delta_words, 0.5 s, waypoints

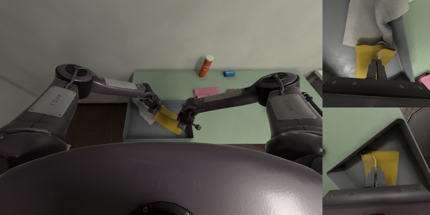R 151 730 262, 8 97 21, -47 22 -85, 4. L -25 728 361, 17 97 17, 47 -23 85, 3. Base. Head 0 62. Camera 851, 0 89 47, 100 0 0

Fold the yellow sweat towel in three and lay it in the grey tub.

R left 10 down 27 near 19 tipaway 0 open 2 L left 9 down 26 near 17 tipaway 0 close 3 B501500500
